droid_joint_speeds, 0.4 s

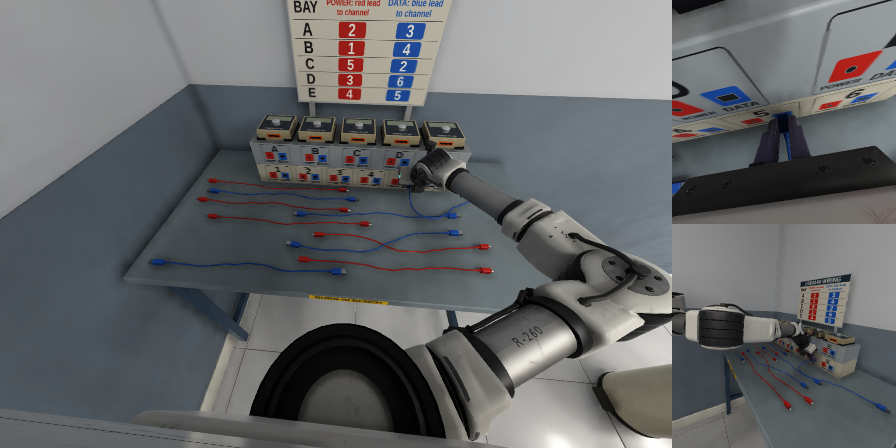R joints 71 96 -98 99 -109 48 38, 867 -192 48, 64 0 -77, 0 -100 0, 14. Torso joints 607. Base. Head 5 50. Camera 247 7 545, 64 6 -77, 9 -100 0

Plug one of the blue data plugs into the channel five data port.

[0.00, 0.00, 0.00, 0.00, 0.00, -0.01, 0.00, 0.73, 0.000, 0.000, 0.000, 0.000, 0.00, 0.00]
